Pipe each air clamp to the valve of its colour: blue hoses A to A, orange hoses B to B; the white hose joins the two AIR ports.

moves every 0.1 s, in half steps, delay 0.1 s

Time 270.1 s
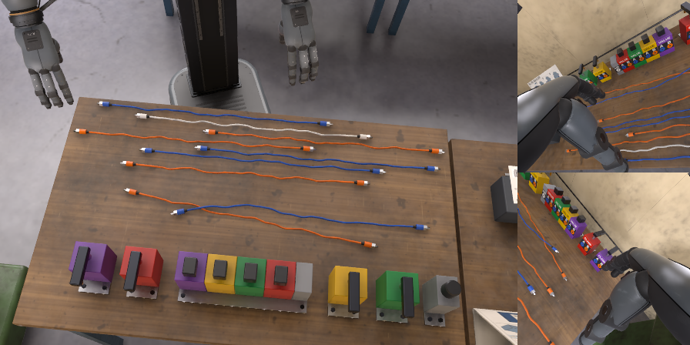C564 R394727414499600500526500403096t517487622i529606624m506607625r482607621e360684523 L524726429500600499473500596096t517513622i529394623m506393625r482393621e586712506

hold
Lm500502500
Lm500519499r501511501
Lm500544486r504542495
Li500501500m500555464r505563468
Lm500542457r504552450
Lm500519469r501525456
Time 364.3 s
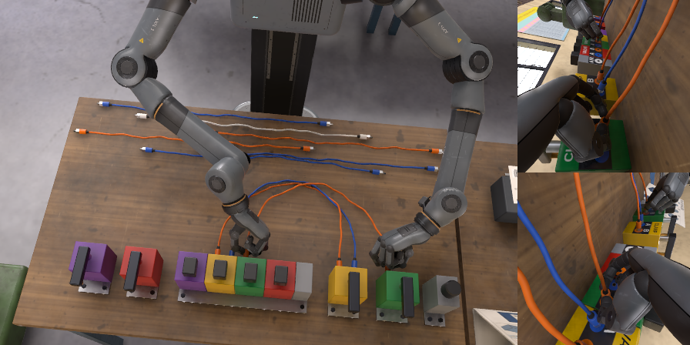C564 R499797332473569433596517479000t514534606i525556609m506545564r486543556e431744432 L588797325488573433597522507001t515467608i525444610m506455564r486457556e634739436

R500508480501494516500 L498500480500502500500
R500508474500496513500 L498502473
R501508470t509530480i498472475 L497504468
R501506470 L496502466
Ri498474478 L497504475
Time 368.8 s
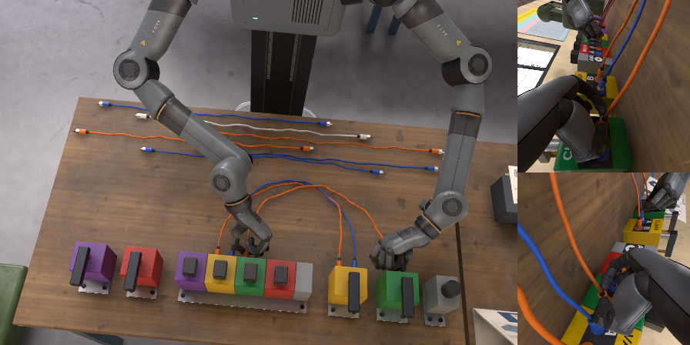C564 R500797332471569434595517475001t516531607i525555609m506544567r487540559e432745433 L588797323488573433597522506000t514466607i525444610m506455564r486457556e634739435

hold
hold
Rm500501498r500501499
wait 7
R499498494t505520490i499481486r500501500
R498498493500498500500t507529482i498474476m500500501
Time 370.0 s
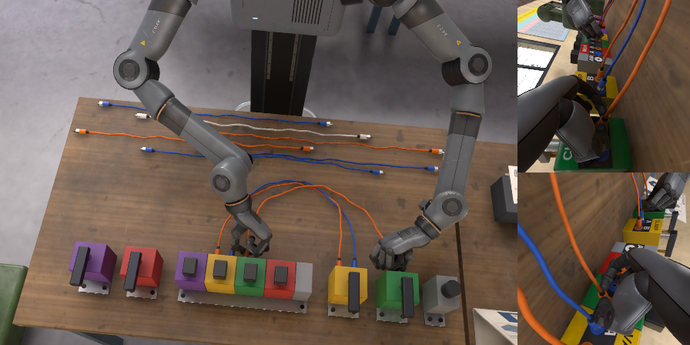C564 R500797332471569434595517475002t516531607i525555609m506545563r487542557e432745433 L588797323488573433597522506000t514466607i525444610m506455564r486457556e634739435

R497500488t507531480i498472474
R498500483t508532479i498471473
R499500482m500500499
Ri498471472
L496500495
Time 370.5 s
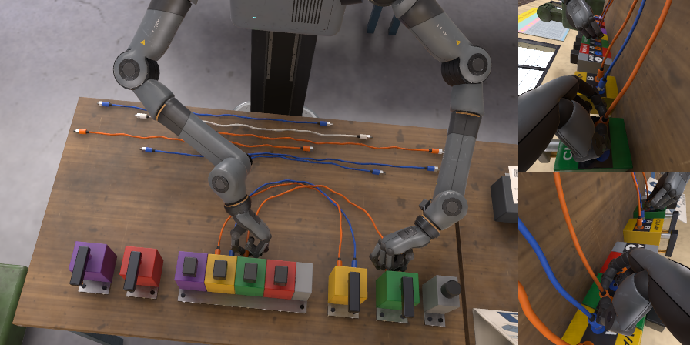C564 R499798332471569434596517476001t514532607i525555609m506545564r486543557e432745432 L588797323488573433597522506000t514466607i525444610m506455564r486457556e633739435

hold
R499498484499500502500
R499498482500498510500 L498500496
R498498480501498516500 L496500495
R500498474501498511500
R499498469
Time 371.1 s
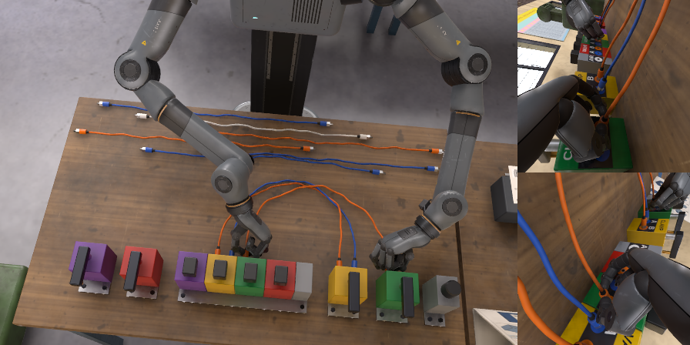C564 R499798332468568434595521476001t515533607i525555609m506545563r486543557e433744431 L588797323488573433597522506000t514466608i525444610m506455564r486457556e633739435

R497498468
R498500476i498471474
R499500484
R501498493
hold
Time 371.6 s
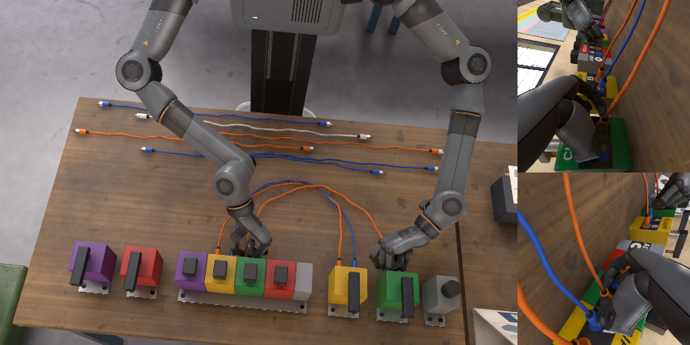C564 R499798330466567434594525476000t515533606i525555609m506545563r486543557e434743430 L588797323488573433597522506000t514466608i525444610m506455564r486457556e633739435

hold
R504500495 L500502497
R503500500 L501502498500500500500
R503500502500500500500 L500502503
R505500504 L499502504
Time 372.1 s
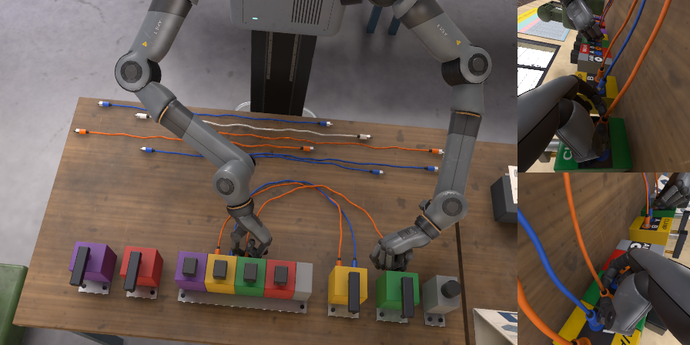C564 R499798330466567434594525476000t514533607i525555609m506545563r486543557e433743430 L588797323488573433597522506000t514466607i525444610m506455564r486457556e634739435

R505500504 L499502504500500500500
L499500504
hold
hold
Rt505517491i499483488 Lt506483491i499518488
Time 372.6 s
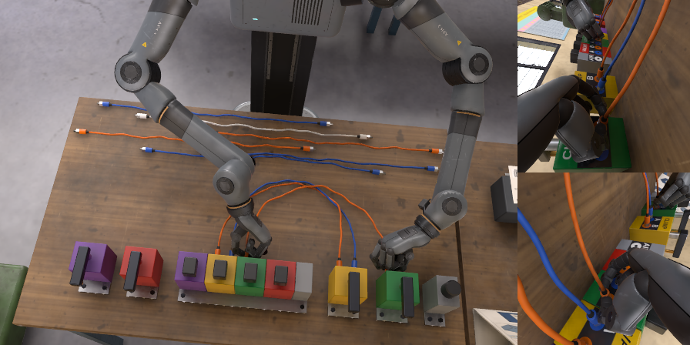C564 R498798331465567434594525476000t514534607i525555609m506545563r486543557e433744430 L588798323488573433597522507000t513465607i525444610m506455564r486457556e634739436

Rt501500500i500499500 Lt501500500i500501500
Rt500499500i500501500 Lt500501500i500499500
Rt500499500i500502500 Lt500502500i500498500
Rt500499499i500502499 Lt500502499i500498499
Rt501498499i500502499 L500500500t500502499i500497499
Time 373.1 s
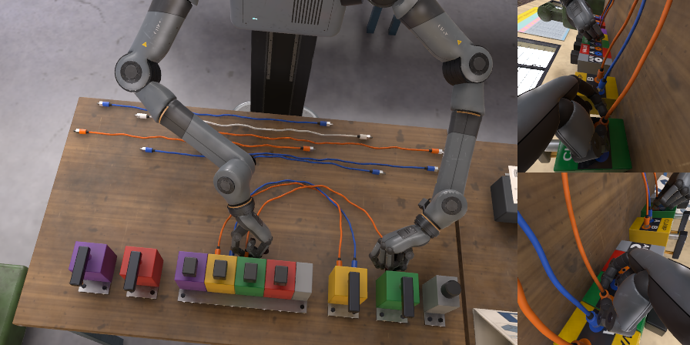C564 R499798331466567434594525476002t513531607i525556610m506545563r486543557e433744430 L588797324488573433597522507002t512467608i525442611m506455564r486457556e634739436

Rt502493500i501510499m500499504r500499504 Lt503507500i501492499m500501504r500501504
Rt504488501i501512499m500500506r500498506 Lt504510500i501490499m500500506r500502506
Rt504492501i501509500m500500506r500498507 Lt504507501m500500506r500502508
Rt502499500m500500506r500499505 Lt502502501m500500506
Rt501503500m500500505r500500504 Lt501499500m500501505r500500504
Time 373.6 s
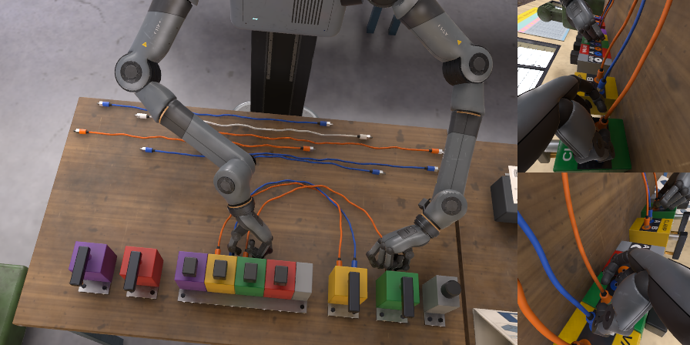C564 R499798331466567434594525476018t516521607i526568609m506544568r487541562e433744430 L588797324488573433597522507016t516477607i526433609m506456570r487460562e634739436

Rt501504500m500500505
Rt500502500 Lm500500502
R500498500 L500498500r500500501
R501492506 L502492504
R501482511 L500484510
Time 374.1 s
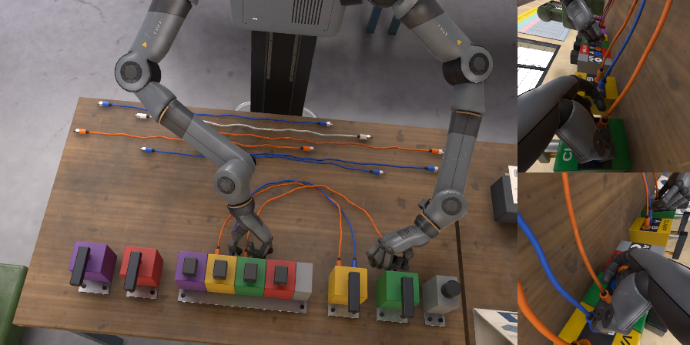C564 R499798331466567434594525476015t517525607i526568609m506544575r487541566e433744430 L588797323488573433597522507015t517475607i526431609m506456575r487460566e634739436

R491474531 L500474526500496500500
R470466558498504499500 L500464548500490500500
R448466576495516496500 L501462567500478500500
R436470582491534493500 L498468574500464500500
R433478580489548491500 L496478573500456500500
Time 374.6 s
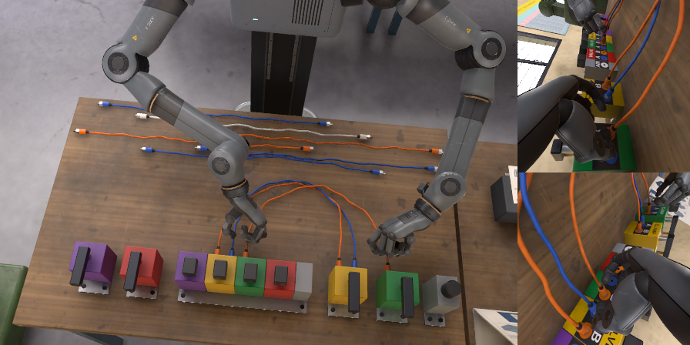C564 R493791342464566435593523472015t517525607i526568609m506544575r487541566e424743438 L589790333494573432596522515015t517475607i526431609m506456575r487460567e643732445

R431486576487552490500e470530581 L497486569500454500500
R430492574487552490500 L498492567500454500500
R427494575487552490500 L499494570498454499500e515466532
R425496576486554489500 L499494573498452499500
R425498576486554489500 L500496571498452499500
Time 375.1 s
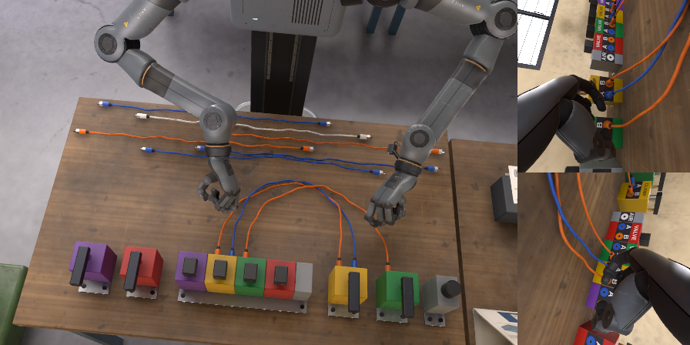C564 R474787363443564448573509432015t517525607i526568609m506544575r487541566e415750460 L589786352522573436582522554015t517475607i526431609m506456575r487460567e650723460

R425502576487552490500 L500502571501452498500
R424504575487552490500e493506571 L500506571501452498500
R424506575487554490500e494502569 L500510571501452498500
R424508575487554490500e498502567 L500512571500452497500
R424514575487554490500e501500567 L500516568500452497500
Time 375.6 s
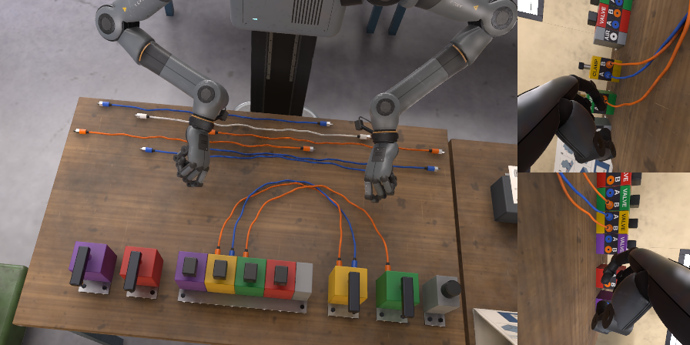C564 R454787385431566470533493406015t517525607i526568609m506544575r487541566e412753481 L590787372547573451551522583015t517475607i526431609m506456575r487460567e649728465

R424518575487554490500 L501520567500452497500
R424526572487554490500 L501528564501452498500
R426536569489552491500 L499540557501452498500
R441542556491542493500 L497544543501462498500
R462544536494526498500 L498540526501476498500e468544503
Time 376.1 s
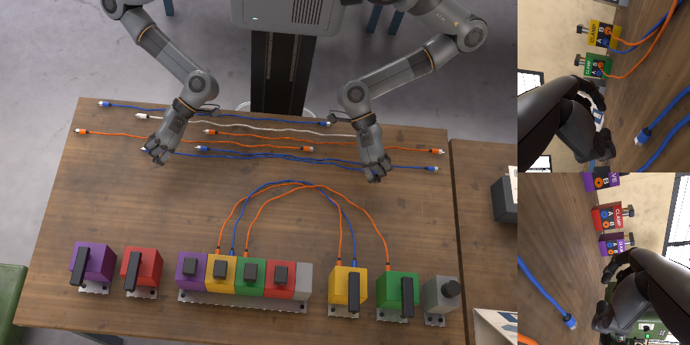C564 R434792405430571496486480403015t517525607i526568609m506544575r487541566e414752499 L591793391564573476510522597015t517475607i526431609m506456575r487460567e640749470

R482532516497512500500 L499530512501488498500e482522496
R496516505
hold
R500500500
hold
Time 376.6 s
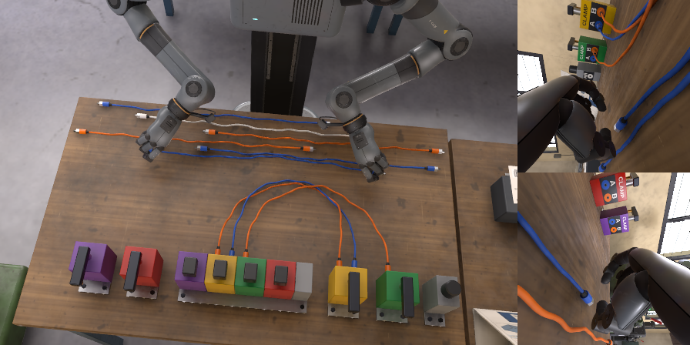C564 R429799410431572502474478406015t517525607i526568609m506544575r487541566e415753503 L591799395567573484499522598015t517475607i526431609m506456575r487460567e635755471

hold
hold
R502498501
hold
hold
hold
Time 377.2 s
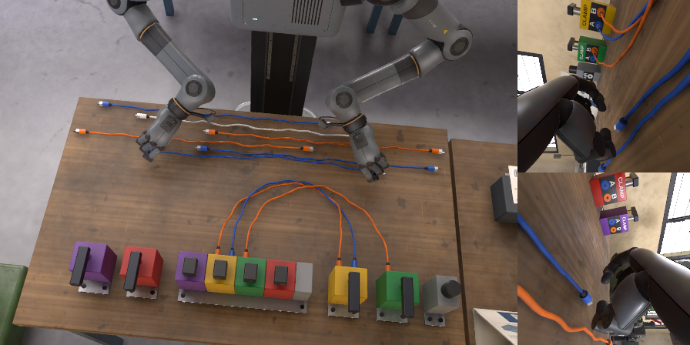C564 R429799410431572502474478406015t517525607i526568609m506544575r487541566e415753503 L590799395567573484499522598015t517475607i526431609m506456575r487460567e635755471

R499518502t500504500i499495500 L500518500500498500500t500495500i499505500
R500534503500502500500e504506495 L502536501500496500500
R502538501i499495499 L502540501i499505500
R501532498t500502500i499495500 L500532500i499505500
R500520500t500502500i499495500 L499520502i499505500
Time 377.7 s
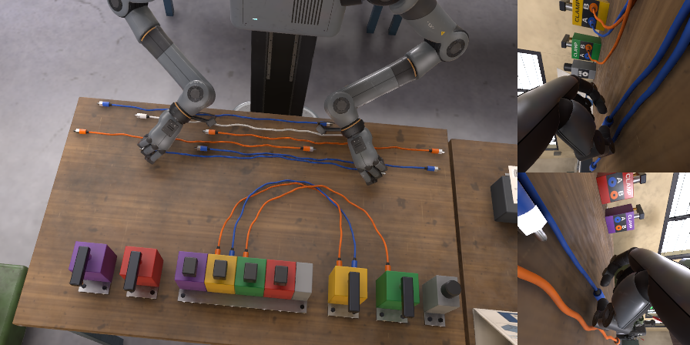C564 R429805411431572503473478406009t517528607i525563609m506544575r487541566e416754502 L591805395567573485497522598008t517471607i525437609m506456575r487460567e634756471

Rt500502500i499495500 L500510500t501499500i499505500
Rt501502501i500495500 Lt502498501i500505500
Rt501503501i500495500 Lt502497501i500505500
Rt501503500i500495500 L502508501t502496500i499505500
R500504500t501502498i500497498 L502506501t502495500i499505500
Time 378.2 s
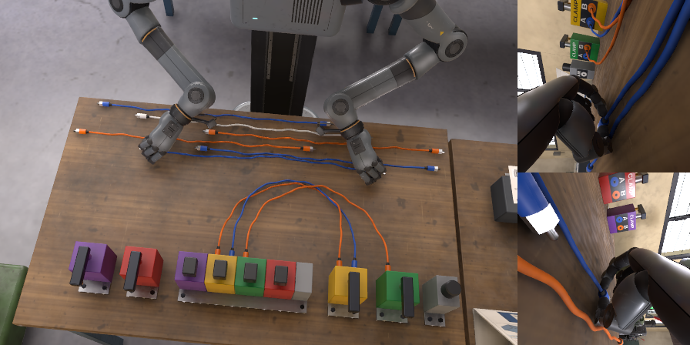C564 R429806410431572502473477406003t516531608i525557609m506544575r487541566e417755502 L590806394567573485498522597004t515470608i525442609m506456575r487460567e633757471

R506496499t502509495i499491494m500500497r500500498 L500498500t502499500i500501500
R515482494503498500500t503515492i499486490r500500497 L497486498501502498500t503493497i500507496m500500498r500500499
R537464478503488502500m500500497 L497468485497514500500t504485493i499514491m500500497r500500497
R559454463505474504500t502509496i499490494m500500497r500500497 L499454472495528504500t503483492i499515490
R575454449508462506500t502505498i499493496m500500497r500500497 L506454456495538506500t502488495i499512493m500500497r500500497
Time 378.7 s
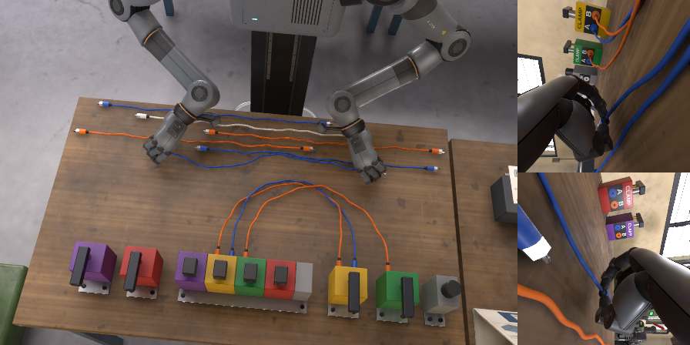C564 R435801407430572500479479405001t516533606i525557609m506544572r487541564e417756500 L590802392565573480504523597001t516467608i525444609m506456573r487460565e635756471

R584462441509456507500m500500497e498508440 L512460446494542508500t502490496i499510494m500500497r500500497e557410486
R587470433511452509500t502506498i499492495m500500497r500500497e500508432 L514466440494544508500t503489495i499511493m500500497r500500497e553400483
R588474432511452509500m500500497e504510432 L515472435494546508500t504487494i499513492m500500497r500500497
R587478433509452507500t502509497i499491494m500500497r500501497e507508432 L515476435494546508500t504485493i499515490m500500497r500500497
R587480433509452507500t503510496i499489493m500500497e508502431 L518478435494544511500t505484492i499516489m500500497
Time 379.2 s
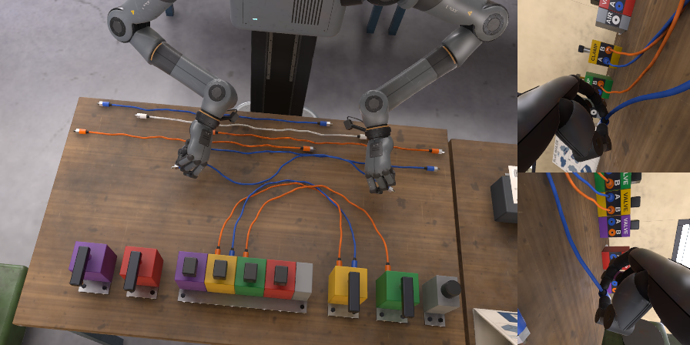C564 R455793392429567479517487402001t516532606i525556609m506544567r487541560e418759484 L592793378550575456537528589000t515467608i525444610m506456569r487460561e648733468

R587482431509450507500t503512495i499488492m500500497r500501498e511500427 L520480432494544511500t505482490i499518487m500500497r500499497
R584486431509452507500t503514494i499486491m500501498r500501498e512496429 L519484434494544508500m500500497
R570492443509462505500t504515493i499485489 L515490445495538506500m500499498
R553492455506470502500 L512492456495530506500t506483491m500499498r500499499
R544494463506474502500t504517492i498482488 L501492463495526506500e487570530
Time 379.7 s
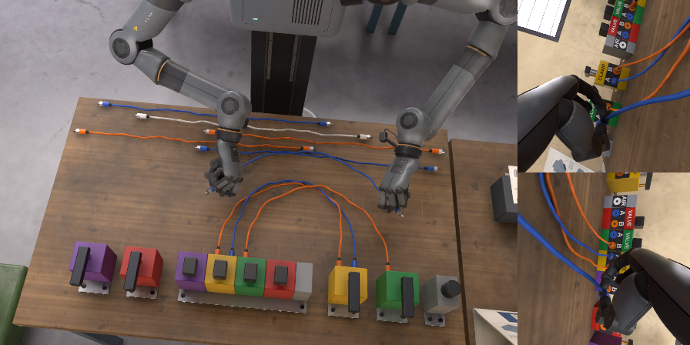C564 R479788372438565456557499418001t516533606i525556609m506545563r486543556e422759465 L595788359521574436567536565000t514466607i525444610m506455564r487459557e651719466

R540494465505474504500 L504492465498524503500e464630553
R540496465505476504500t504515494i499484490 L514496465499520502500e431668563
R539496467504478501500t505516493i499483488 L523502470500516503500e419646539
R539496467504478501500t505515494i499484489 L512498471498520506500
R537496465505478504500t505516493i499483488 L507496468496522505500
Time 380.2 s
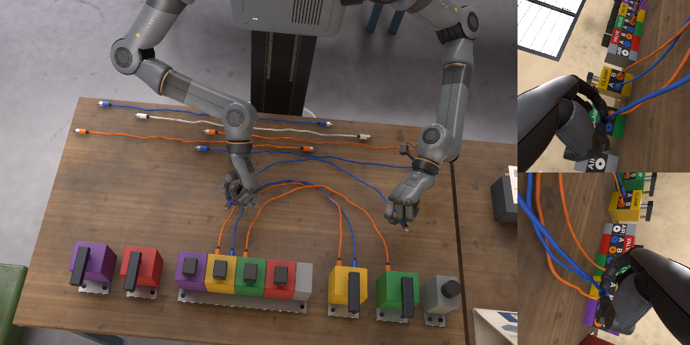C564 R490787362447566446574505433001t515533607i525556610m506545563r486543556e424757455 L598787350506573432577540550000t513465606i525444610m506455563r486458557e639750477

R548496451506470505500t505512495i499487491 L509498456495528504500
R567496433508460506500 L514496440495536506500
R575498419509452507500t504511495 L517498429495542506500
R572502414511452509500t504513494i499485490 L514500427495544506500
R551502428509464505500t504515493i499484488 L510502442496534505500
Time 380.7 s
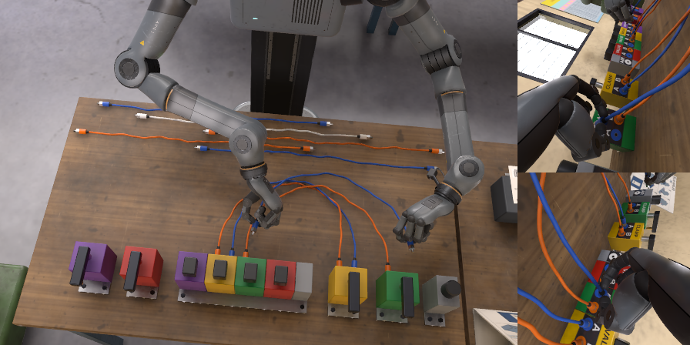C564 R505786348461567437590513458001t516533607i525556610m506545563r486543556e430751439 L600786338483571431585545526000t513465606i525444610m506455563r486458557e629759460

R528502451504480501500t505517492i499482487 L504502462498520503500
R510502475 L501500483t508484492r500499500
R501498493500496500500 Lt507488496i499513491r500499499
Rt504512495i499486490m500500499r500501500 Lt506493498i499509494m500500499
Rt503508497i499490493 L502502501500500500500
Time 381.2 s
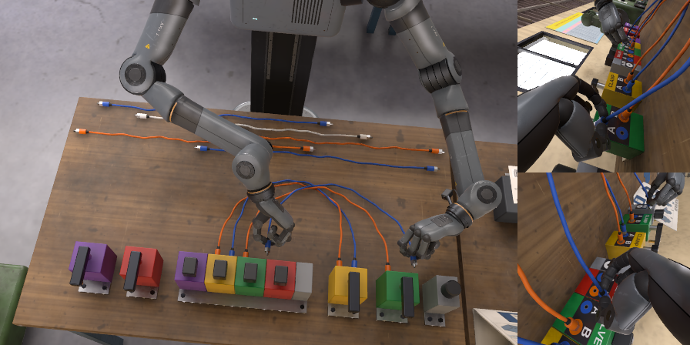C564 R513787335470569434595517475001t516533607i525556610m506545563r486543556e436744429 L600786328469568434587548510000t514466607i525444610m506455563r486457556e625756444

R500502500t503507497 L500502500m500499500
Lm500500501
Rm500500501
hold
hold
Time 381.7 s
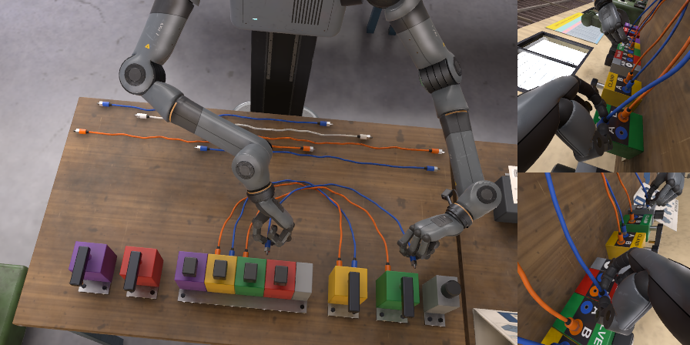C564 R512787336471569433595517476001t516532607i525556609m506545563r486543556e436744429 L600787328469568434587548509001t516467608i525444610m506455563r486457556e625757444

R499500502
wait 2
R496510502503500500500 L497510500504504501500
R492520501506498499500 L494524501512508501500
R486532499507496498500 L490536500516510502500
R482536496508494499500 L488540496518512504500
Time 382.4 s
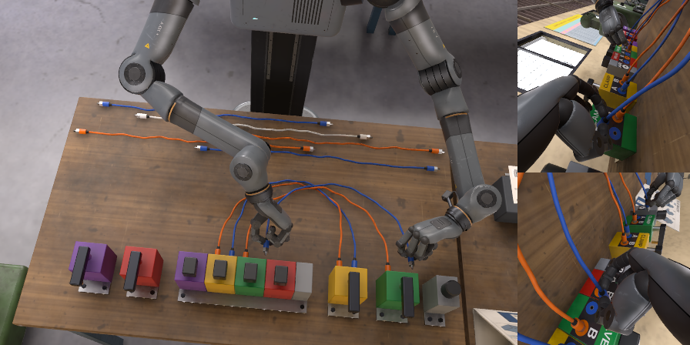C564 R512789336471570435596518476001t516532607i525556609m506545563r486543556e436744429 L600789329467571437587548509001t516467608i525444610m506455563r486457556e624756442

R485534493506494499500 L487536490515510504500
R488526486503496500500 L491528485512506501500i499510493r500500501
R494516485 L494516485t502492496i499509494
R497504488 L497504488
R499500492 L500500490
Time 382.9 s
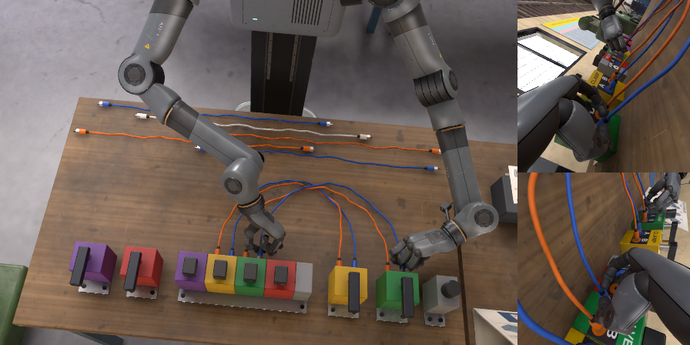C564 R508797333474573437597518481002t516532607i525556609m506545563r486543556e436744429 L597798326461576448586550508001t516467608i525444610m506455563r486457556e619753431

R501498493 L501498493496498499500
R501498496497498500500 L498498496481494498500
R500500497493496499500 L500496497468490495500t503490496i499511493
Ri499491494 L501496498475492496500t503488495i499512492
R500500497497500500500t502510497i499489493 Lt503490496i499511493
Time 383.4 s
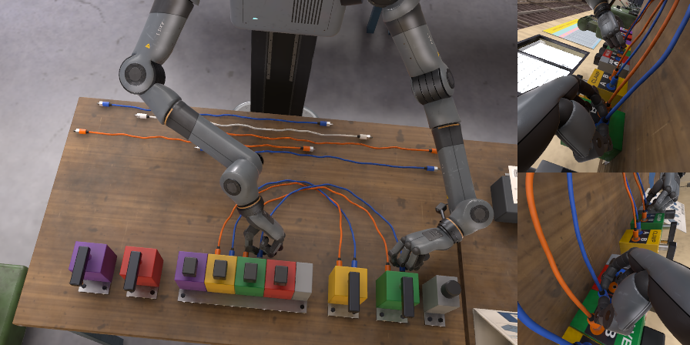C564 R508797332475571434597517482002t517532607i525556609m506545563r486543556e436744429 L597798325465569436587548505001t516467607i525444610m506455563r486457557e619756434

Rt503512496i499488492 L502498497t503488495i499512492
Rt503514495i499486491 Lt503486494i499514490
Rt503516493i499485489 Lt504484493i499515489
Rt503518492i499484488 Lt504482492i499517488
Rt504519491i499483487 Lt505482491i499518487
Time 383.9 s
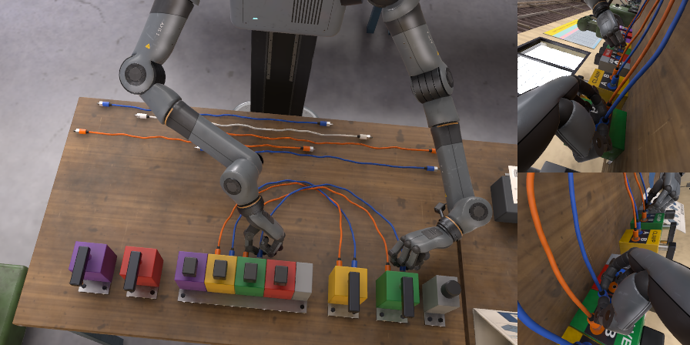C564 R508797332475571434597517481002t517532608i525555609m506545563r486543556e436744429 L597797325466568435587548504001t516467607i525444610m506455563r486457557e619757436

hold
Lt505482491
hold
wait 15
R501498496500498500500t504522489i498480485r500499501 L498500493500494500500t505479489i498521484
R501498493t506531481i498474476 L495500491500488500500t507470481i498527475
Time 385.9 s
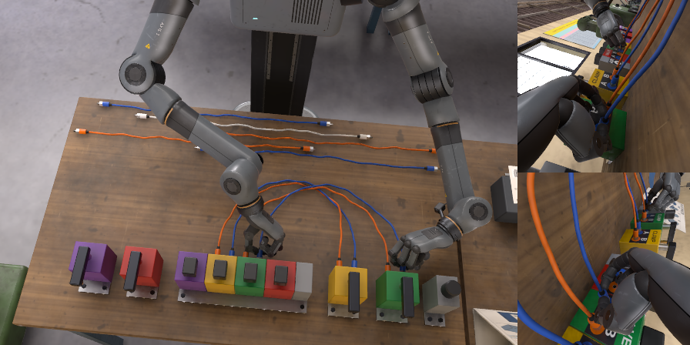C564 R508797332475571434597517482002t517532608i525556609m506545563r486543556e436744429 L597797325466568435587548505001t515467607i525444610m506455563r486457557e619757436

R500500487t506532479i498473474 L494500488t508469480i498528473
R499502484t507533479i498472473 L495500484t508468479i498529472
R501502486t509532479r500500499
R503502487 L497500485
hold
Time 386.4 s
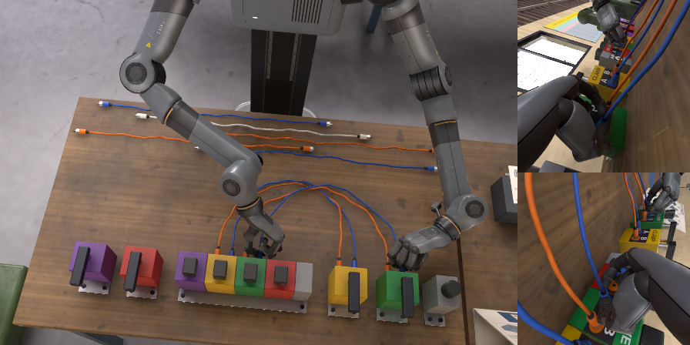C564 R508797331475571434597517482001t514533608i525556609m506545563r486542557e436744428 L596798324470568433587548509001t515466607i525444610m506455563r486457557e619758437

R500502490 L494500485
hold
hold
R501506488501502508500 L497498485498502509500
R501510486501502516500 L498498480501502516500
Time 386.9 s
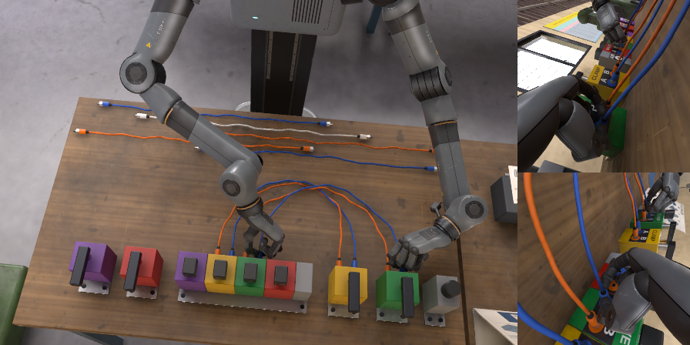C564 R508797331475570434597518482001t514533608i525556609m506545563r486542556e436744428 L596798324469568433587549509000t514466607i525444610m506455563r486457557e618758437

R500510477500502513500 L496500476500502513500
R499510472 L493500469t510469479i498529474
R499510469t509531477i498472474 L493498467
L494498472
R501504488 L495496481
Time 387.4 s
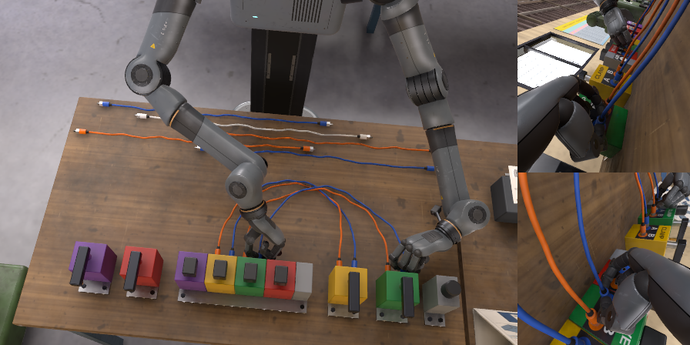C564 R507798329468568434595525480000t514534607i525556609m506545563r486542556e440743426 L597798323464566434583555509000t511465606i525445608m506455563r486457557e615757433

R504504495 L496496489
R504504498 L496496492
hold
hold
L495494494t509477487i498522483
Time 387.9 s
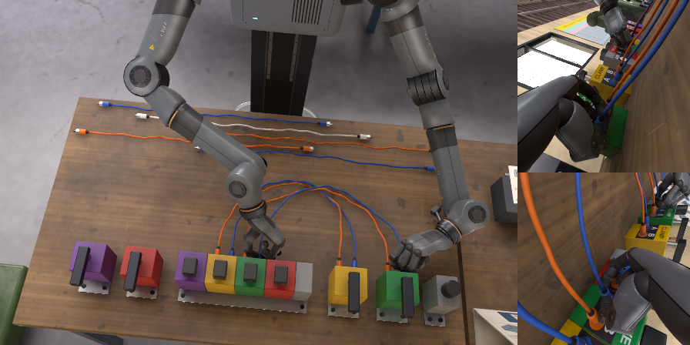C564 R507798329468568434595525479000t513535607i525556609m506545563r486542556e439744427 L597798323464565433583555509000t511464606i525445608m506455563r486457557e616758434

L495494496t503492496i499509495
Lt501500500i500499500
L495496496t501501500i500498500
L498498503502500491500t500501500i500498500
L499502512502500484500t500502500i500498500
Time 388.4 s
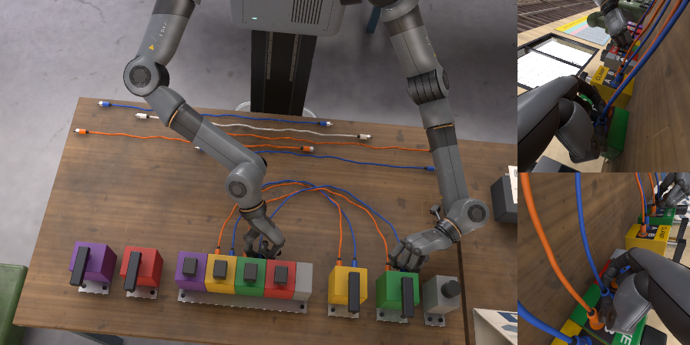C564 R507798330468568434595524479000t513535607i525556609m506545563r486542556e439744427 L596798323464565433584554508001t511467606i525443609m506455563r486457557e616758435

R505502496 L501502511501500488500t501505500i501494499m500500502r500501502
L504502505t505507502i501491499m500501506r500501505
Lt505504501i500494500m500502507r500501505
Lt504501501m500501507r500501505
Lt503499500m500500506r500501505
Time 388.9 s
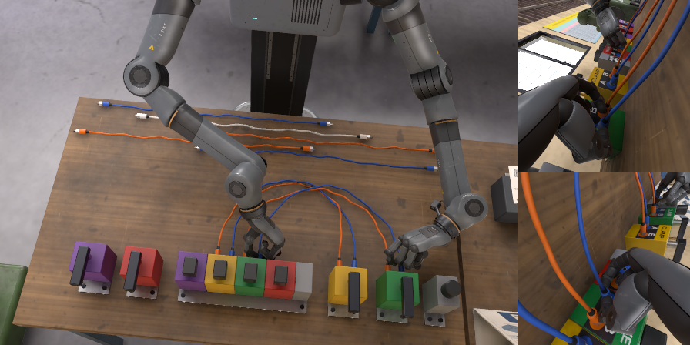C564 R507798330468568434595525479000t513535607i525556609m506545563r486542556e439744427 L596798325469568434587548509010t515473607i526435609m506457569r487458561e619758439

Lr500501504
L502502497r500501503
L502504494
R505502496
hold
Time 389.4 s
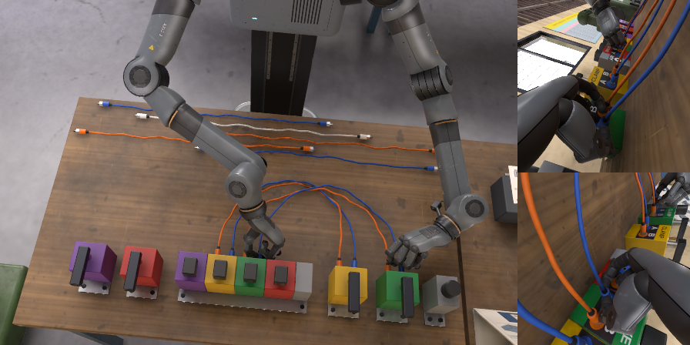C564 R507798330468568434595525479000t513535607i525556609m506545563r486542556e439744427 L597798325469568434587548509010t517472607i526435609m506456574r487460566e619758438

L501502498
hold
Lt500496500i499505500m500500501
hold
L500502497t500496500i499505500
Li499505500
Li499505500
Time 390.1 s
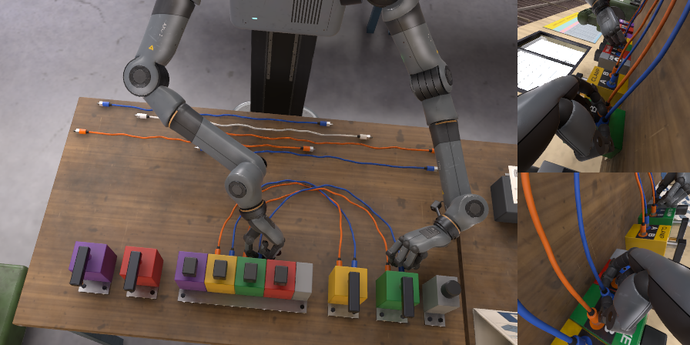C564 R507798330468568434595525480000t513535607i525556609m506545563r486542556e439744427 L597798325469568434587548509004t517469607i525440609m506456575r487460566e619758438

Lt500503500i500501500
Lt501496498i500505497m500500498r500500499
Lt502489494i499510493m500500497r500500497
Lt502484492i499514490
Lt502486493m500500497r500500497
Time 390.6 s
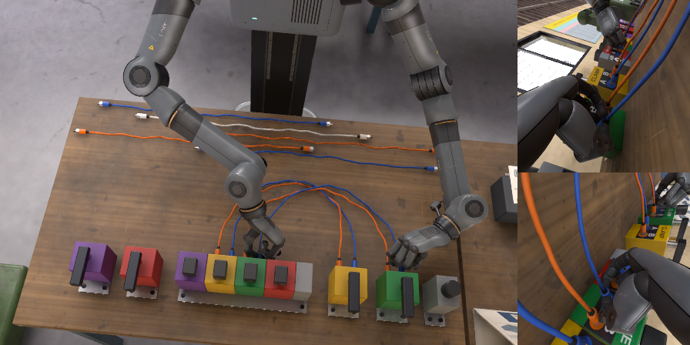C564 R507798330468568434595525480000t513535607i525556609m506545563r486542556e439744427 L596798325469568434587548509002t517468607i525443609m506456574r487460566e619758438

Lt503484493i499516490m500500497r500500497
Lm500500497
Lm500500497r500500497
Lm500500497
Lm500500497r500499497
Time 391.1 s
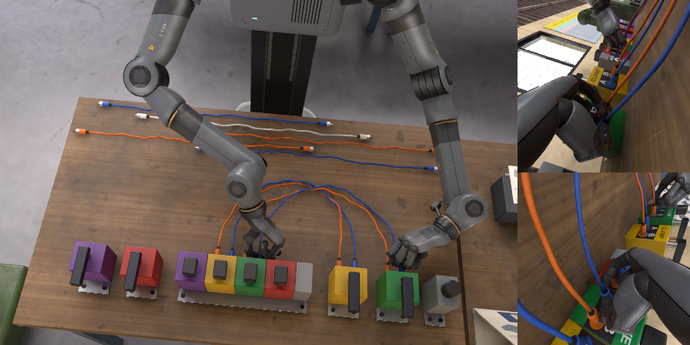C564 R507798330468568434595525479000t513535607i525556609m506545563r486542556e439744427 L596798325469568434587548509001t517467607i525444609m506456568r487460560e619758438

hold
Lm500500497r500499498
hold
L502500494
L503498492m500499499r500499499
Rt511530479i498471474 L505496491
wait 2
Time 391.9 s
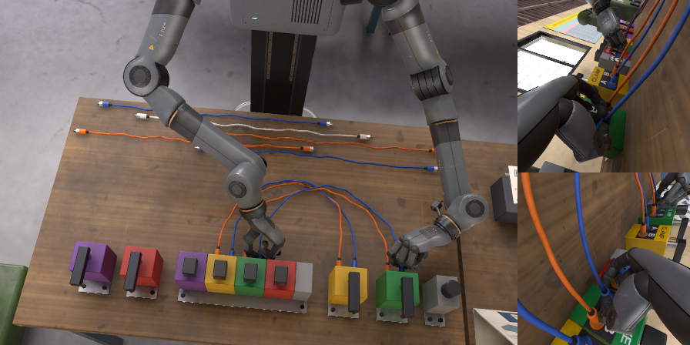C564 R507798330468568434595525479000t513535607i525556609m506545563r486542556e439744427 L596797325469568434587548509001t517467607i525444609m506455564r486458557e619758438

hold
L501504493500498500500t504481490i499519486
Lt506472482i498526477
L501502486t506470480i498527475
L498502480t507468479i498529474
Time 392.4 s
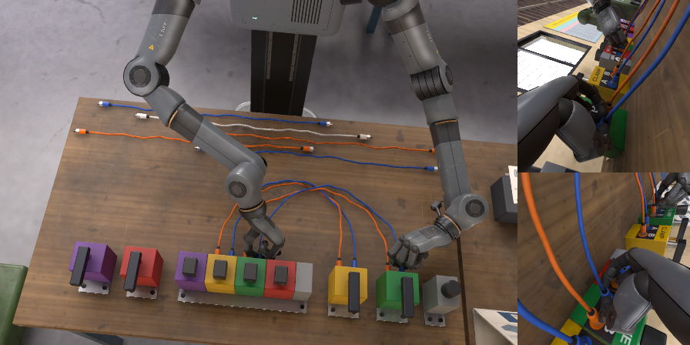C564 R507798330468568434595525480000t513535607i525556609m506545563r486542556e439744427 L596797325470568434587548509001t517467607i525444609m506455564r486457557e619758438

L498502480
Lt508469478
hold
Lt509467474i498524481
Lt507487495i499505501
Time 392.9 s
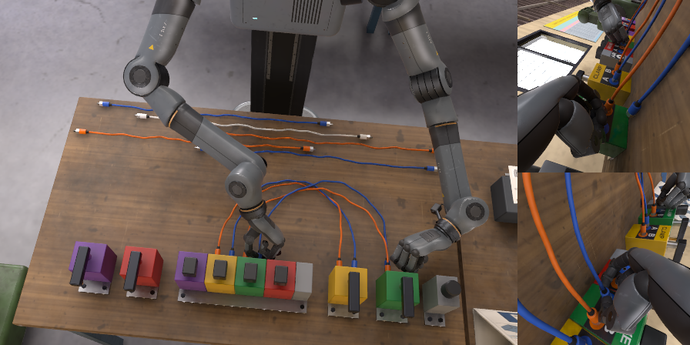C564 R507798330468568434595525480000t513535607i525556609m506545563r486542556e439744427 L596797322470568433587548510000t514452600i523462595m506455564r486457557e618757436

Lt505495501i500498508m500500502r500500502
Lt504504506i501491511m500501503r500501503
Lt504507505i501489508m500501506r500502505
R501502498500500500500 Lt504505503m500501507r500502506
Lm500500506r500501505
